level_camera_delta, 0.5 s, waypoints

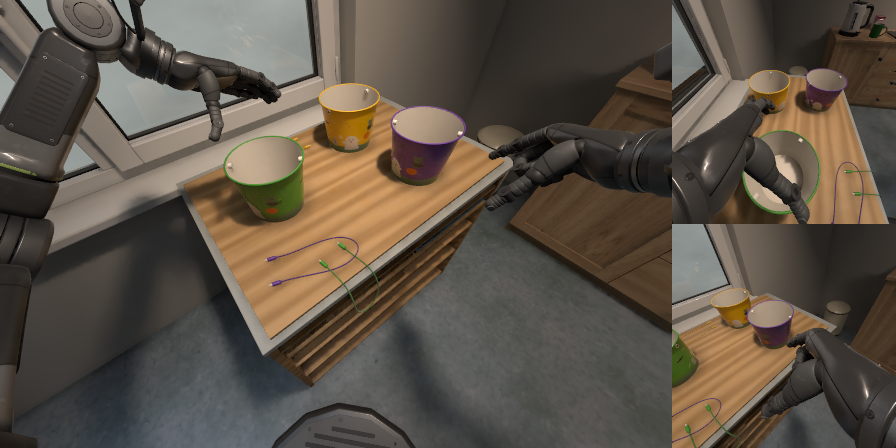R 229 252 283, -59 77 25, 39 0 92, 72, tips 15 -12 123, 15 105 124, 6 44 74, -10 40 66, -21 39 59. L -163 225 429, 51 81 -28, -46 -2 -89, 96, tips 15 36 106, 21 -130 107, 4 -130 108, -13 -131 104, -31 -125 83. Base. Head 9 34. Camera 461, -3 78 62, 100 4 0

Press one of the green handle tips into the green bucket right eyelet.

R499500500500500500501t500500500i500500501m500500500r500500500l500500500 L506503501501503501500t500500500i500501501m500500500r500500500l500500500 B500500500
